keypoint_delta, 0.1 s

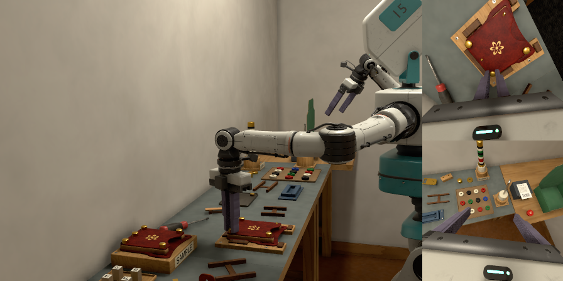R 553 207 1988, -43 82 38, 66 0 75, 128. L 42 452 1221, 0 100 0, 65 0 -76, 16. Base. Camera 1338, -1 16 99, 100 4 0

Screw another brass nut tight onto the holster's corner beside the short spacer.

R500500500 L500500500483500501517500499
